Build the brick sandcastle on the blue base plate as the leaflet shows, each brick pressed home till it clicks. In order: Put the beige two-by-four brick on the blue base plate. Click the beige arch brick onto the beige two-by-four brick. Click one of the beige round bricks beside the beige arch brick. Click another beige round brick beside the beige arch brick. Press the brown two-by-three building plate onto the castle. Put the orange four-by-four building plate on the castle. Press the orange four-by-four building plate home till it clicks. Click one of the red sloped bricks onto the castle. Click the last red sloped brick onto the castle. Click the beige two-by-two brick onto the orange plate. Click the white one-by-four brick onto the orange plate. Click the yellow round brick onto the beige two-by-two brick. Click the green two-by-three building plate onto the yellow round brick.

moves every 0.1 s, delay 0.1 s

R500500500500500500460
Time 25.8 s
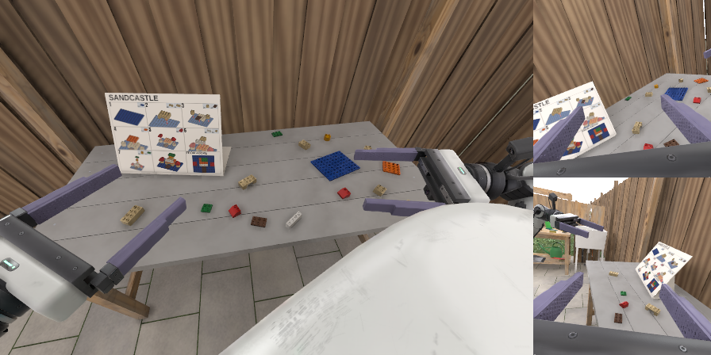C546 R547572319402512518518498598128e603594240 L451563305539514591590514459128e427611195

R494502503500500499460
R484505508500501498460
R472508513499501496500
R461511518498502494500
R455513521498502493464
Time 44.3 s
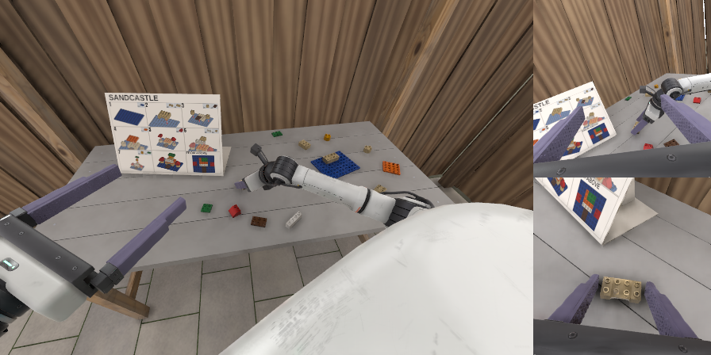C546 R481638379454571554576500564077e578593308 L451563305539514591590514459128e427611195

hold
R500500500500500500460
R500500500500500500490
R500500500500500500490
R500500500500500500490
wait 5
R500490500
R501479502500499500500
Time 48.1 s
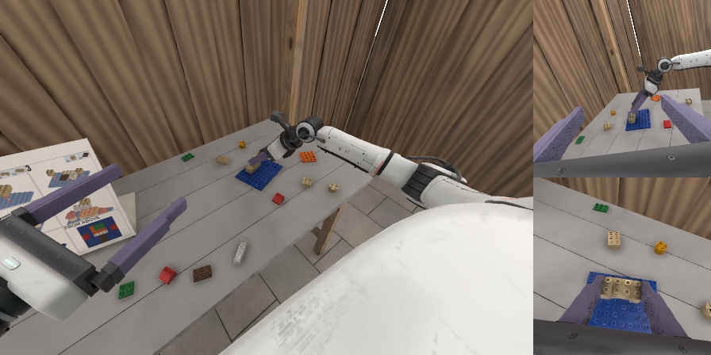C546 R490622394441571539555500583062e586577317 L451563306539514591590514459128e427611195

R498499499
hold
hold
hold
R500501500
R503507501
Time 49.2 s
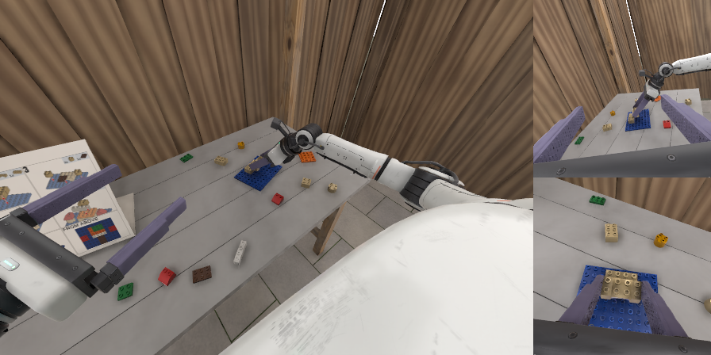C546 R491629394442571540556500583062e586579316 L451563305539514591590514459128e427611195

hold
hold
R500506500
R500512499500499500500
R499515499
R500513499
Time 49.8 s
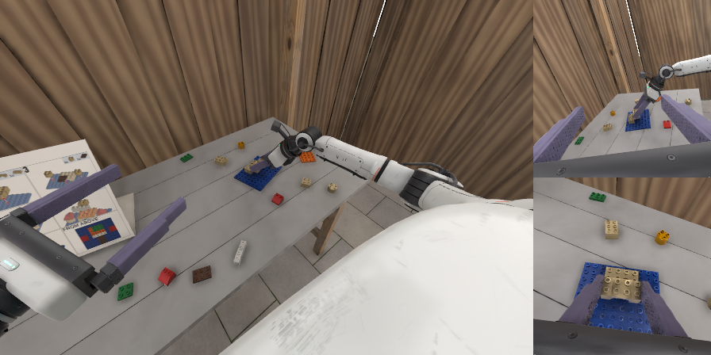C546 R491632394441571539555500583062e585581316 L451563305539514591590514459128e427611195

R500509499
R500506500
R500506500499500499500
R501508499498500498500
R502511498
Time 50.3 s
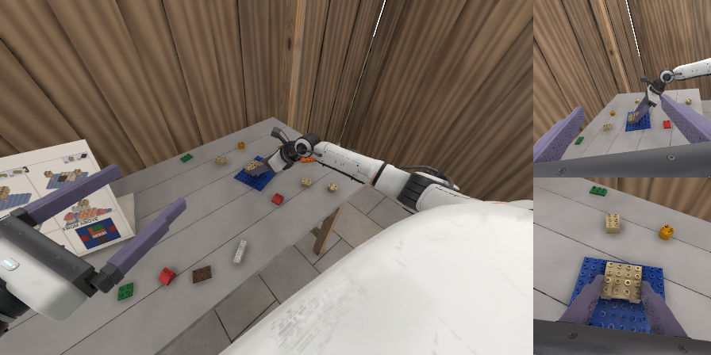C546 R491635394441571539555500583062e584582316 L451563305539513591590514459128e427611195

R503515497498500498500
R503517496497500497500
R504519496
hold
hold
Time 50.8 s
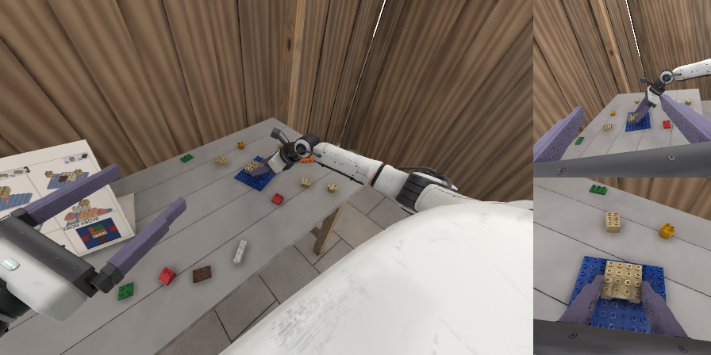C546 R491636395441571539555500583062e584582316 L451563306539513591590514459128e427611196

R503515497497500497500
R502510498498500498500
R501505499499500499500
R500501500500500500510
R500500500500500500507
hold
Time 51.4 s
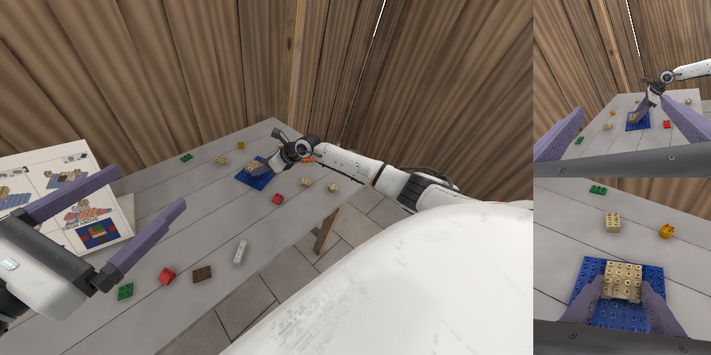C546 R491636394441571539555500583070e584582315 L451563305539514591590514459128e427611195

hold
hold
hold
hold
hold
R500490500
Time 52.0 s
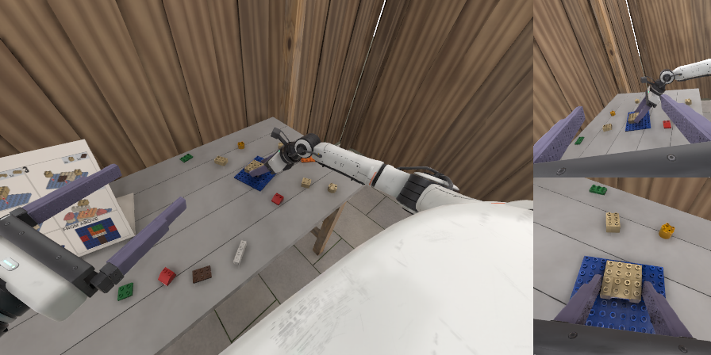C546 R491636394441571539555500583069e584582315 L451563305539514591590514459128e427611195

R501479500
R511471497500503499500
R522471493499507499500
R536481488499511499500
R545494484499513499476
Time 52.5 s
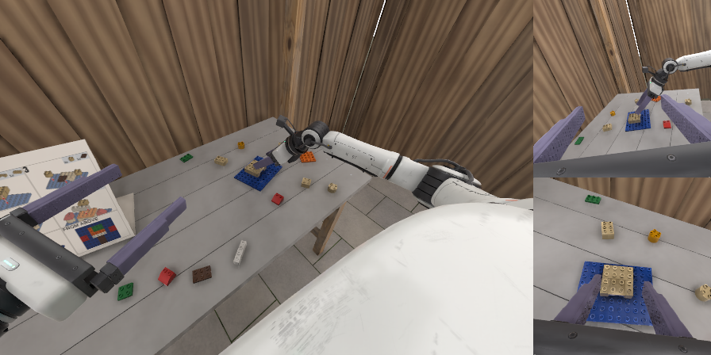C546 R500624391446572544563500577069e595575314 L451563305539513591590514459128e427611195

R549499483499514499500
R550499483498515499500
R550499483498515499500
R549500484498515499500
R544499485499513499500
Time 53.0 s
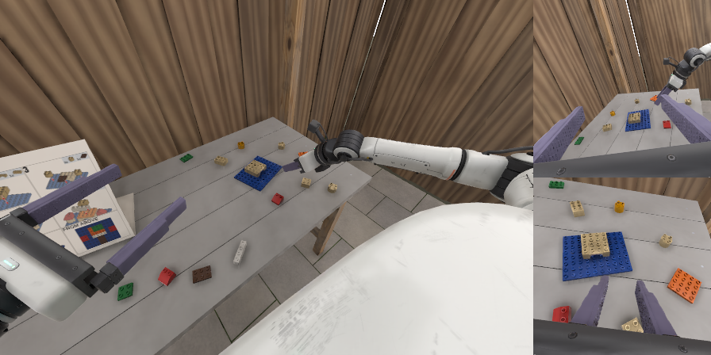C546 R528623382462574556582500557045e614555304 L451563305539513591590514459128e427611195

R537500486499511499500e503421508
R535501485498511499500e493427509
R543500484497513499500e494444499
R548500484498515500500e501461489
R543504485498513500500e505481486
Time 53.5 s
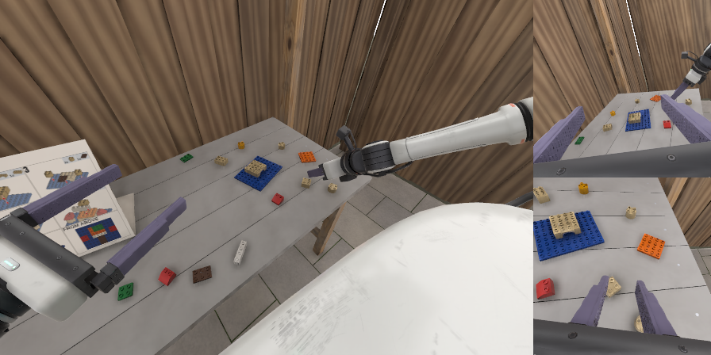C546 R550622374476575561593500537045e614521305 L451563305539513591590514459128e427611195

R536508487498511499500e511496484
R526510491499508499500e513509485
R515513494499505500500e511518489
R506512497e507516494
hold
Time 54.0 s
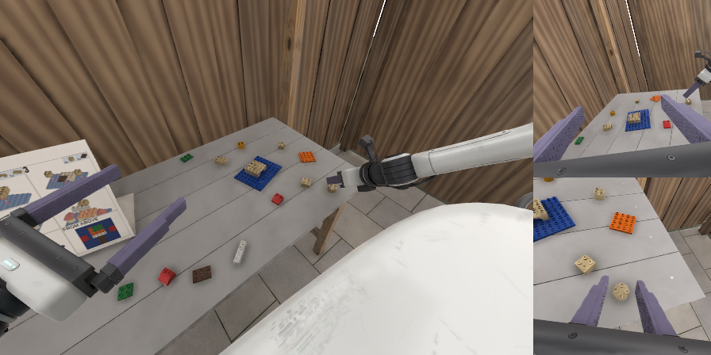C546 R561627369483576562597501525045e619525298 L451563305539514591590514459128e427611195

hold
R501501500
R500506502
R500512504e502516501
R500514504500500499500e504521499
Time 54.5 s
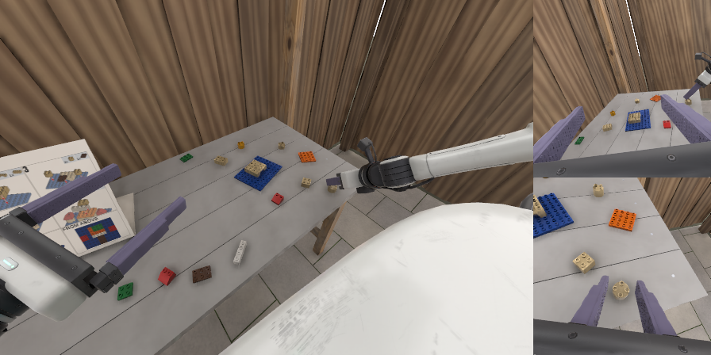C546 R562630370484577562597500525045e620528298 L451563305539514591590514459128e427611195

R499511503e503519499
R500512502e503517499
R500511502e502516498 Le499500501
R501509502e502514497 Le499499500
R500508500e502513497 Le501499499
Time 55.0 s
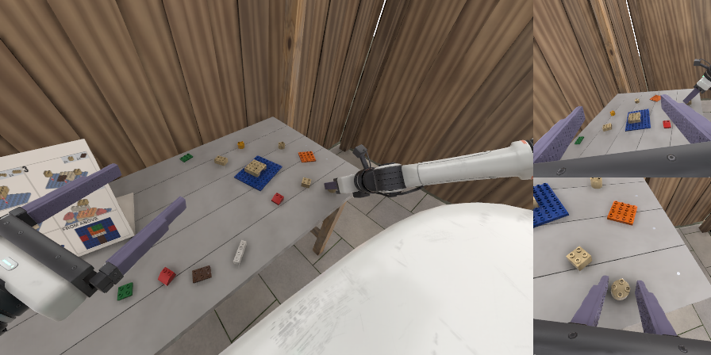C546 R562636372484577562597499525045e621537297 L451563305539514591590514459128e426611195

R498507500e500509498
Re500505499
hold
hold
R500500499500500500460
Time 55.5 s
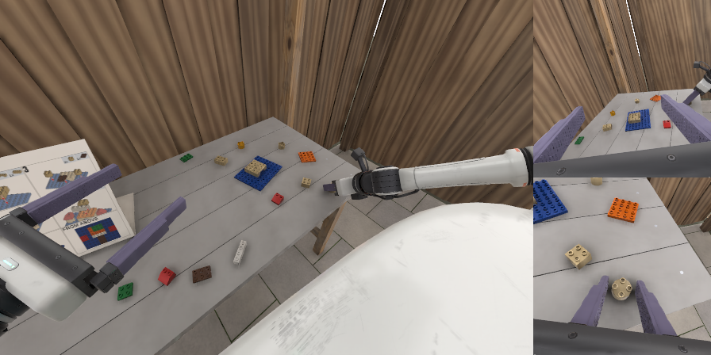C546 R561638372484577562597499525045e621540297 L451563305539514591590514459128e427611195

R500500499500500500460
R500501500500500500460
R500501500500500500463
hold
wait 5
R500489500
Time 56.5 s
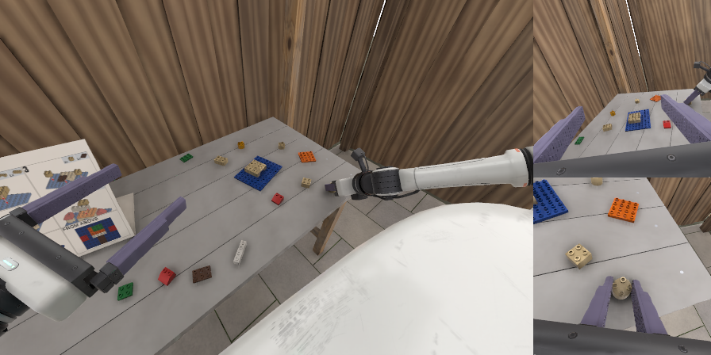C546 R561638372484576562597499525031e621540297 L451563305539514591590514459128e427611195

R496479503
R481478512
R466485522500501500500
R457490527500502500500
R454492528
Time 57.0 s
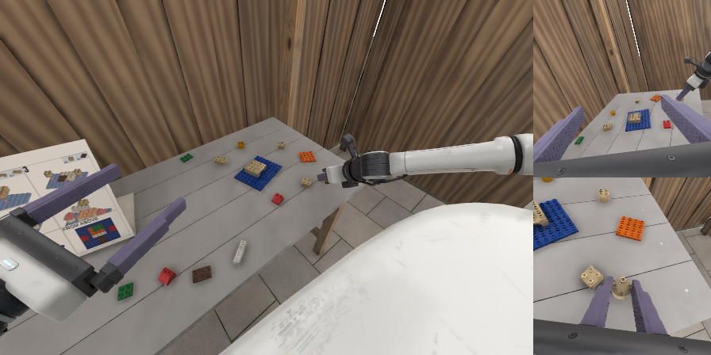C546 R548629379485577562597500524031e616540305 L451563305539514591590514459128e427611195

R454493528500501500500e462499543
R455495528500502500500e460496539
R455494528e457497535
R455495528500501500500e455498531
R454494528501501500500
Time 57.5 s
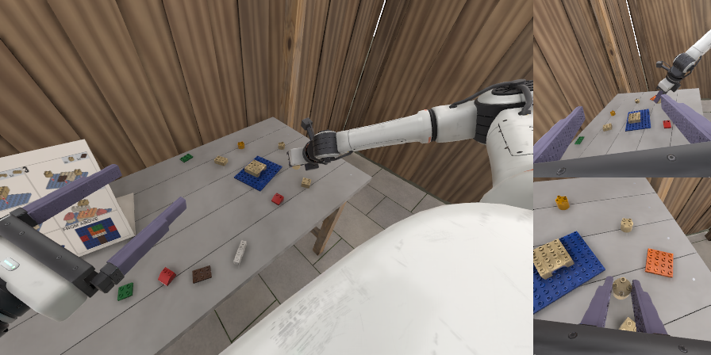C546 R523626395487577562598499521031e593539326 L451563305539514591590514459128e427611195

R454496527501502500500
R457500526
R462504523500501500500
R475508516
R488510508e482503504
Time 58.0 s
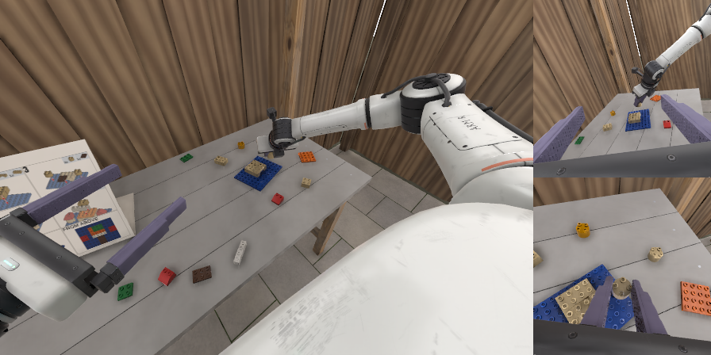C546 R502627407489577563598499519031e570542335 L451563305539514591590514459128e427611195

R496507503e494502501
Re499500500
hold
hold
hold
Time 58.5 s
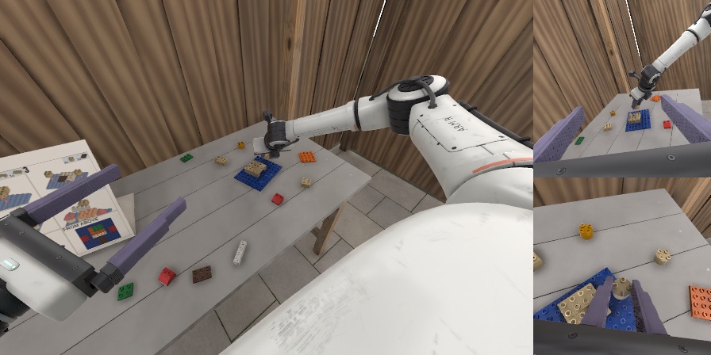C546 R501629408488577563598499519031e568542335 L451563305539514591590514459128e427611195

hold
R501507499
R501513499
R500515499
R500512500
R500509500
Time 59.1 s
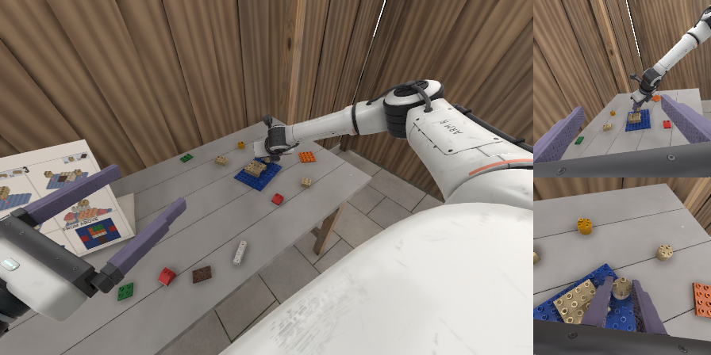C546 R502634408488577563598499519031e567545335 L451563305539514591590514459128e427611195

R500506499
R500505499499500500500
R501507498
R502511498498500500500
R503514497
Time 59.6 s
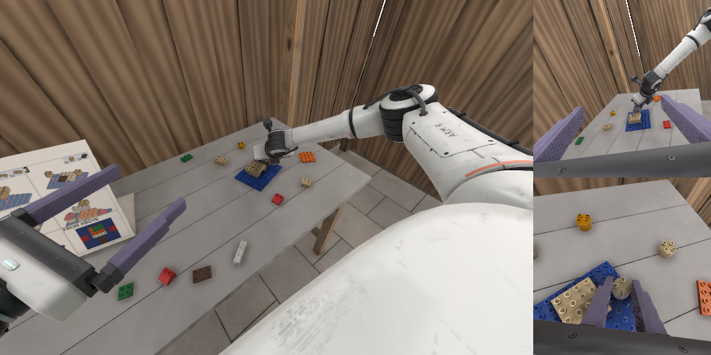C546 R501636408488577563598499519031e567547335 L451563305539513591590514459128e427611195

R503514496497501499500
R504517495
hold
hold
R503513496497500499500
R502509498498500499500
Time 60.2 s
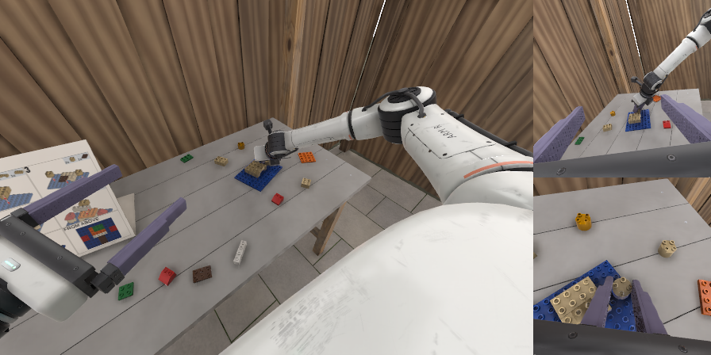C546 R501637409488577563598500519031e566547336 L451563306539513591590514459128e427611195

R501505499499500500500
R501502500500500500510
R500501500500500500506
hold
hold
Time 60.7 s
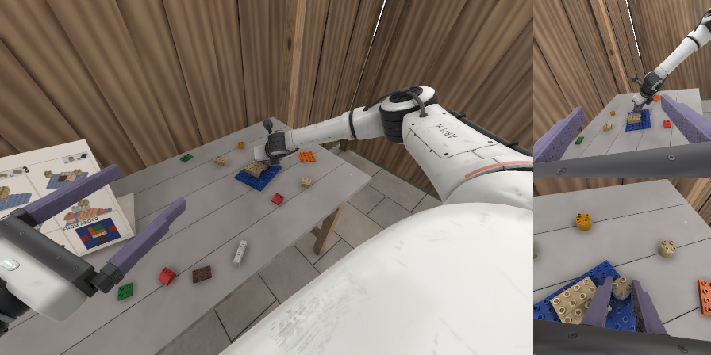C546 R501636408488576563598500519031e567547335 L451563305539514591590514459128e427611195

hold
hold
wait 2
R501489501
R502479503e506486500
R510477516503497501500
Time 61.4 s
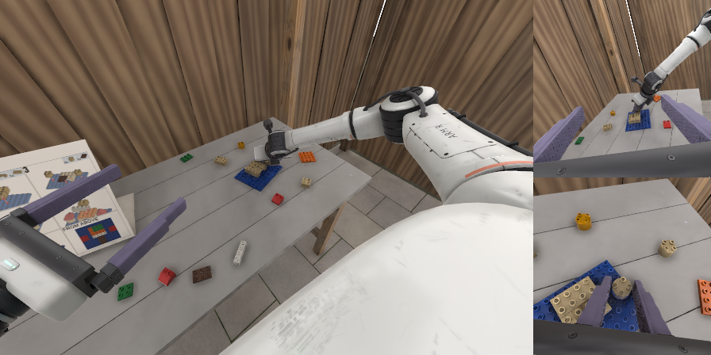C546 R502634408488576563598500519037e568544335 L451563305539514591590514459128e427611195

R519481530506494501500
R526486539507492502500
R526489542507492502509
R526495540507492502500
R522500535507493502500e500504500
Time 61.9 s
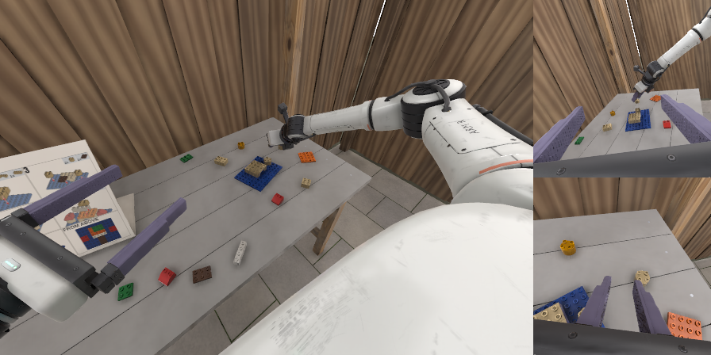C546 R513625426478569569595500531037e575544333 L451563305539514591590514459128e427611195

R515506523505495502500
R506508511
R502507503
hold
hold
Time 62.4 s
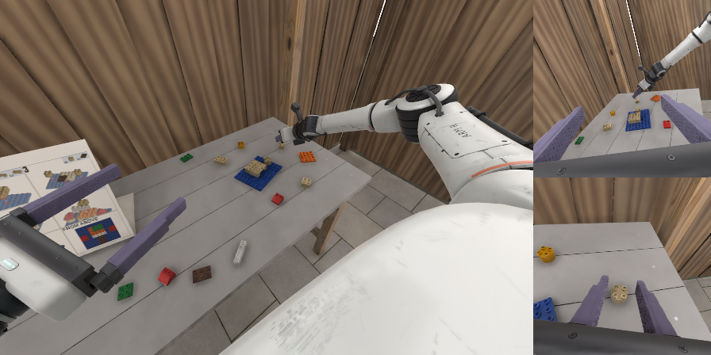C546 R518628434472564571593500537046e574546333 L451563305539514591590514459128e427611195

hold
hold
R498510504
R497519508
R497523507
R499519504
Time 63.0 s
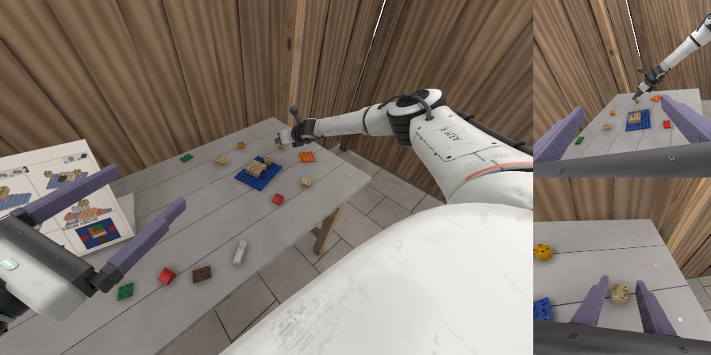C546 R517633437472564571593500536046e568550334 L451563305539514591590514459128e427611195

R500511501
hold
hold
R500500500500500500460
R501501500500499500460
R500501500500499500460
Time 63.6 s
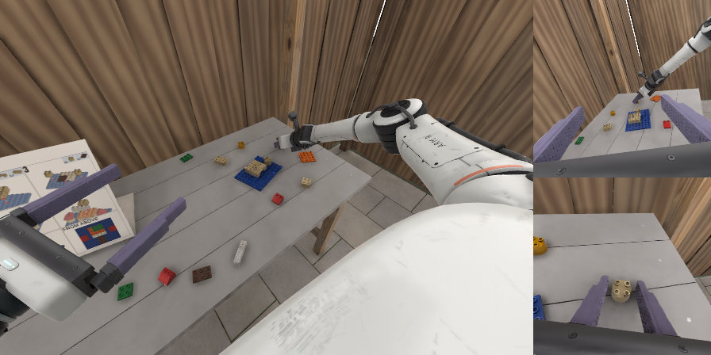C546 R517637437472564571593500537046e566552334 L451563305539514591590514459128e427611195

R500500500500500500500
R500500500500500500460
hold
hold
hold
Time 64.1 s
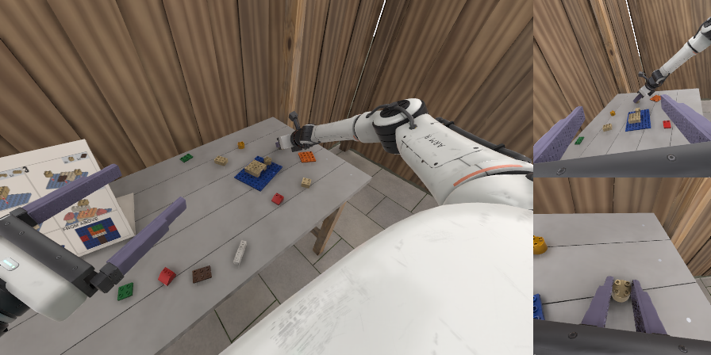C546 R517637437471564571593500537030e566552334 L451563305539514591590514459128e427611195

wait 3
R499490499
R498480497
R491475485500496500500
R481476471500491500500e526480496
R476479462500488500500
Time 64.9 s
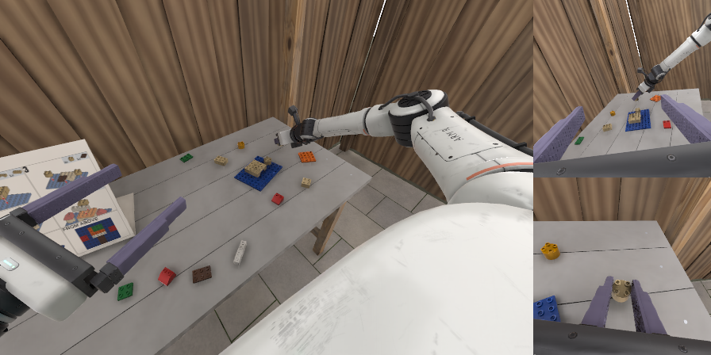C546 R513628431467564569590500543030e575546333 L451563305539513591590514459128e427611195

R473483458499486500500
R472487456499485500500
R471490455499486500500
R471494454500486501500e511494496
R471498454500485501500e506494498
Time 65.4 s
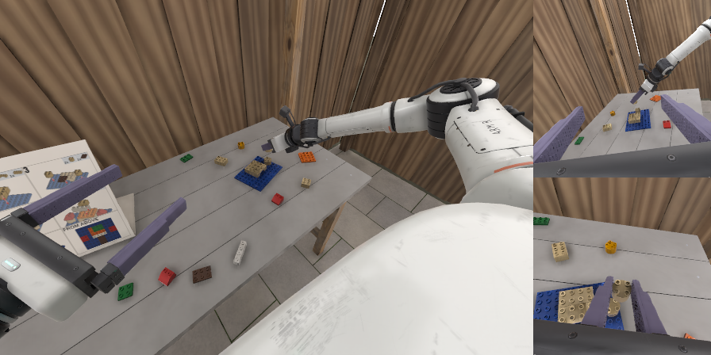C546 R498621407451564559576500564030e585541330 L451563305539514591590514459128e427611195

R472502454499485500500e504500498
R472506455499486500500
R474510458499487500500
R478514464500488500500
R486515477500492500500
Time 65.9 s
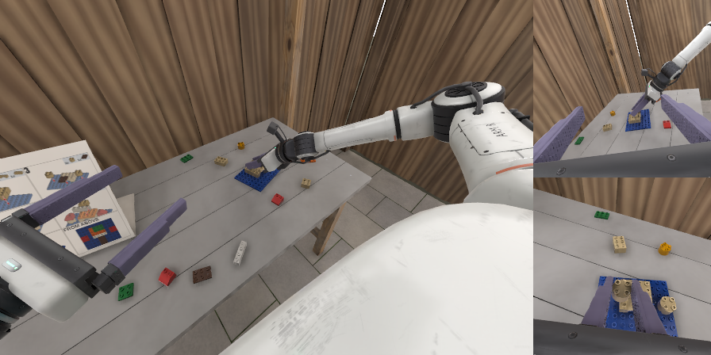C546 R484625384438565544558500582030e586544329 L451564305539514591590514459128e427611194

R494514490
R498508497
hold
hold
hold
hold
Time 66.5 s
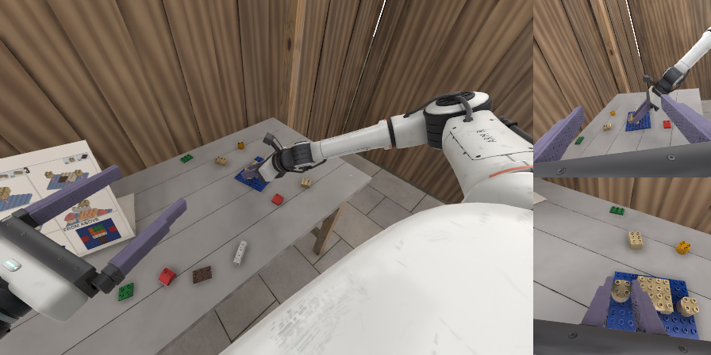C546 R482629381437565542556500583030e585547329 L451563305539514591590514459128e427611194

R500507500
R500513500e500515498
R500514500e501517497
R501513500e500512498
R500509500e499508499
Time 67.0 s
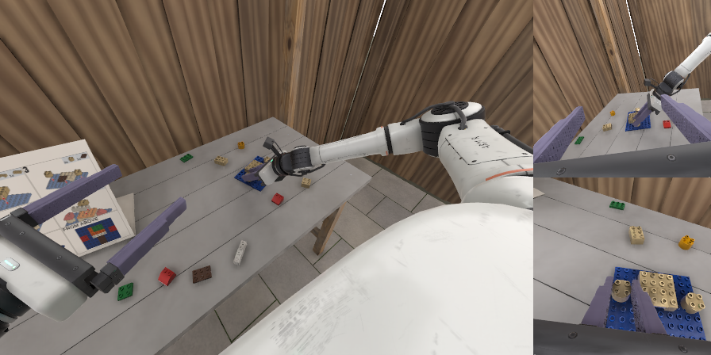C546 R482634381437565542556500583030e585552329 L451563305539514591590514459128e427611195

R500506499e500505499
R500505499e500504499
R502507499499500499500e498504500
R503510499498500498500
R504513498
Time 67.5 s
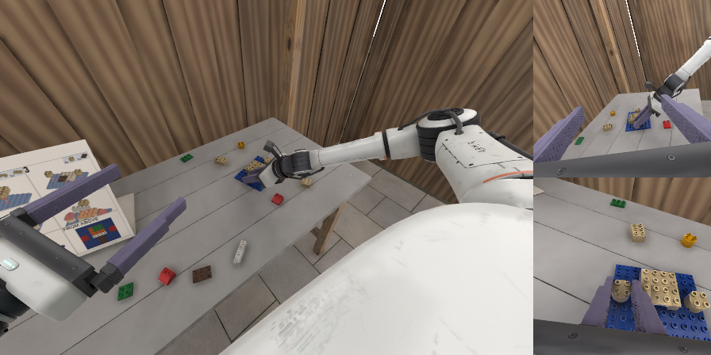C546 R482635381436565542555501583030e585554329 L451563305539513591590514459128e427611195

R504515498498501497500
R505516498
hold
hold
R504512498498500498500
R503509499499500499500
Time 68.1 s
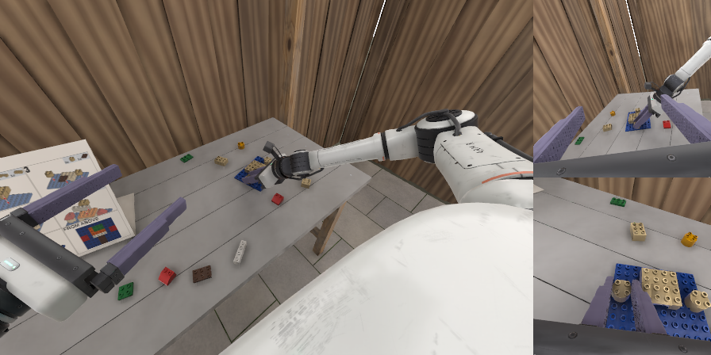C546 R482636382436565542555500583030e585554329 L451563306539513591590514459128e427611195

R501505499
R500501500499500500510
R500501500500500500507
hold
hold
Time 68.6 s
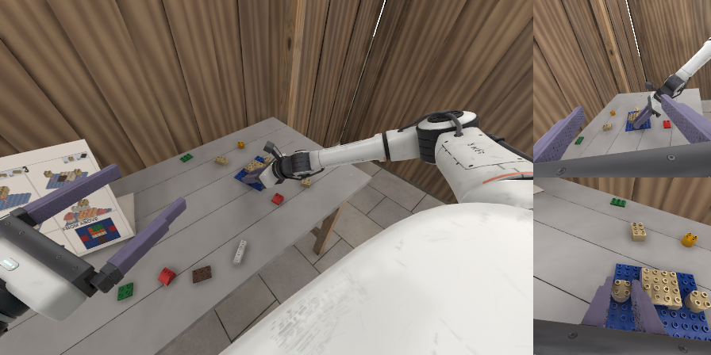C546 R482636381436564542555500583031e585555328 L451563305539514591590514459128e427611195

hold
hold
hold
hold
R500488499
R498478495499498500500
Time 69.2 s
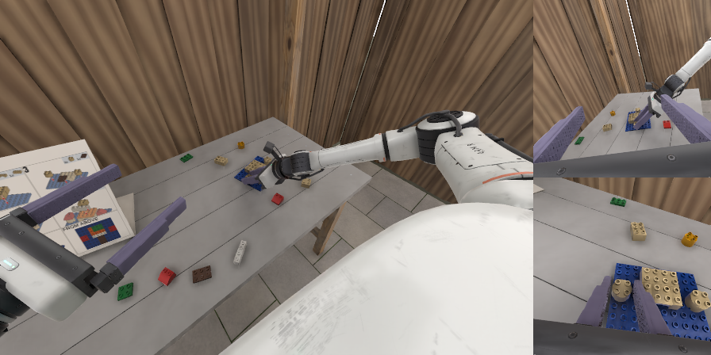C546 R482634381436564542555500583037e586554328 L451563305539514591590514459128e427611195

R493479478499493499500
R488487459499488499500
R486493448500484499500
R485496445500483499508
R484497443499483498500
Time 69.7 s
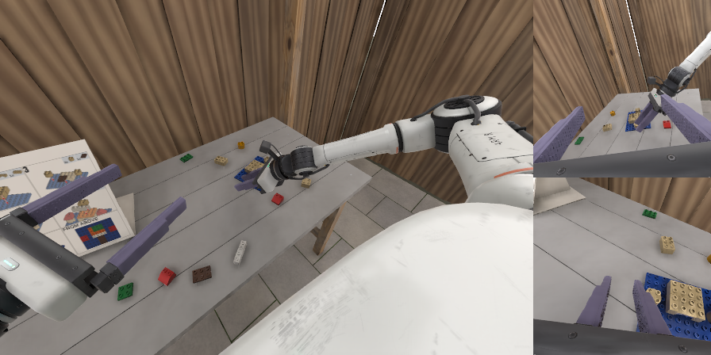C546 R476627360430566527535500594037e588547328 L451563305539514591590514459128e427611195

R484497443499483498500e493489505
R485497444499482499500e489489506
R485497444499482499500e487489507
R485496443500483498500e483491508
R485497443500483498500
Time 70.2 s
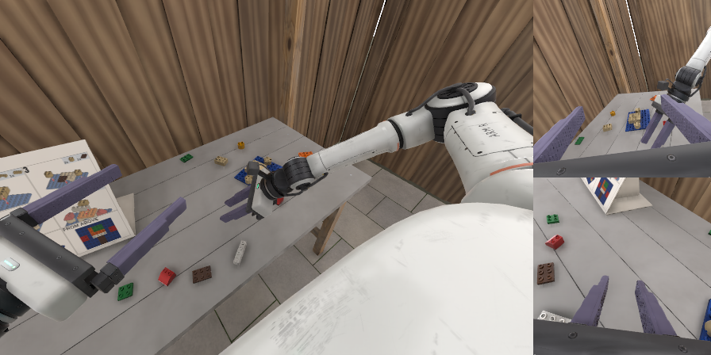C546 R468625329427568503504500600045e583542331 L451563305539514591590514459128e427611195

R486497444500482499500
R487498445500483499500
R487501447500484498500
R489506453500485498500e469497508
R493510468499490499500e477501505
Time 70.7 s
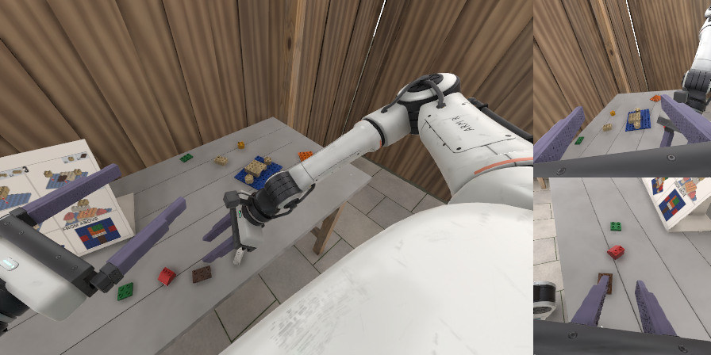C546 R461625300432571481473500596045e569541335 L451563305539514591590514459128e427611195

R496512484499495500500e488507502
R499508495e494506500
hold
R500500500
hold
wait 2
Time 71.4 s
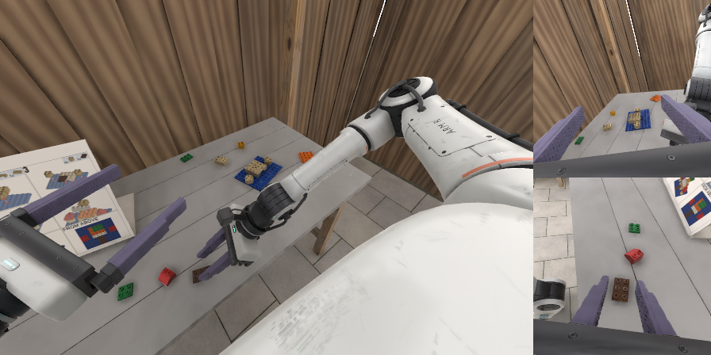C546 R460629296433571478469500595045e565543335 L451563305539514591590514459128e427611195

R497506500
R495512499
R495517498
R496519499501500500500
R497516499
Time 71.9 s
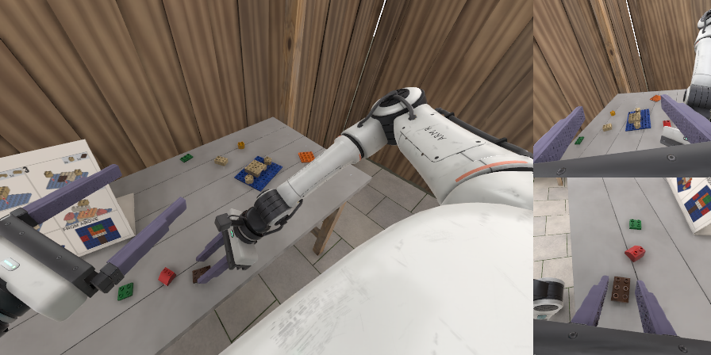C546 R458635295433571478469500595045e563550335 L451563305539514591590514459128e427611195

R499512500
R500506500
hold
R500500500
R500500500500500500460
R500501500500500500460
R500501500500500500460
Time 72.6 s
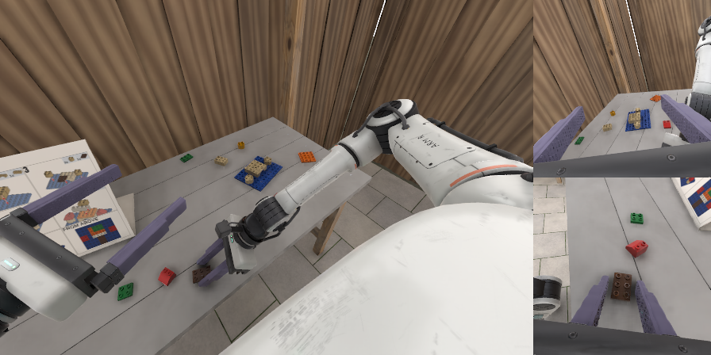C546 R457639295433571478469500595045e563553335 L451563305539514591590514459128e427611195

R500500500500500500461
hold
hold
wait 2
R500489501
R501479504500502500500e503481503
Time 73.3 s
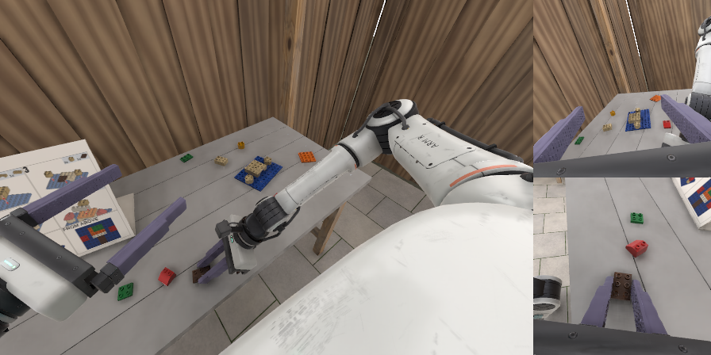C546 R457637295433571478469500595031e563552335 L451563305539514591590514459128e427611195

R508476518500507500500e515481500
R515478533500511500500e530486496
R519481542499514500500e537489493
R520484546500516500500e534490491
R521485548500517500500e532489490
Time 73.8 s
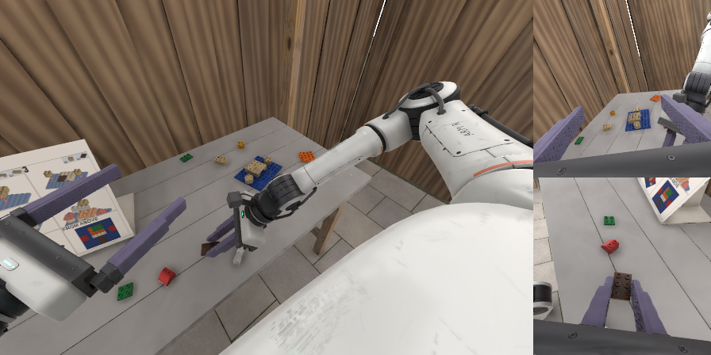C546 R465626313430571493490500599031e578543332 L451563305539514591590514459128e427611195

R522486549500517500500
R522488549500517500500
R522488549501517500500
R523490550501517500500
R523492550500517500500e518496490
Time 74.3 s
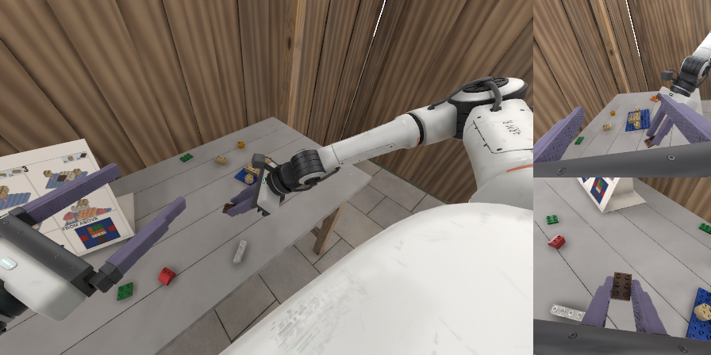C546 R478618340431570516522500598031e593540326 L451562305539514591590514459128e427611195

R523493550500517500500e514495492
R524495549500517500500e511497493
R524500549500515500500e508499495
R524505549501513500500e503500498
R523512547501510500500
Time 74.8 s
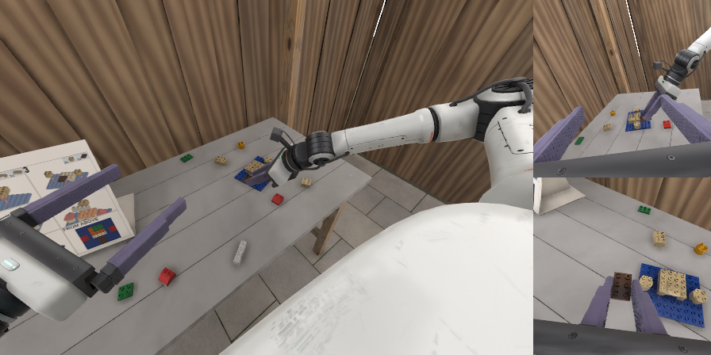C546 R490618367438570535549500587031e598539323 L451563305539514591590514459128e427611195

R522518543500507500500
R520521539500504500500
R518522534501503500500
R513517524e492504505
R508511515e495502503
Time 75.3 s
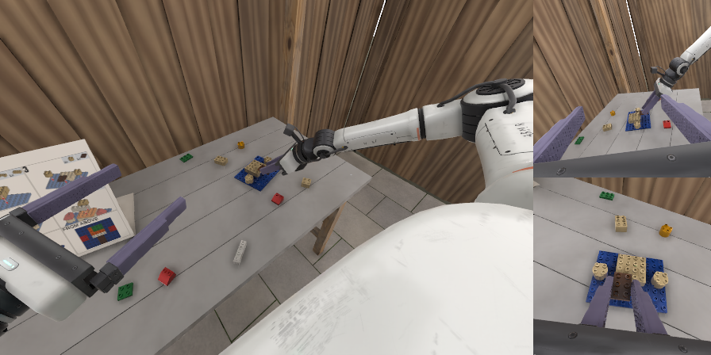C546 R500628386441570540556500583031e594540325 L451563305539514591590514459128e427611195

R504505507e498502501
hold
hold
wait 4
R499500500
hold
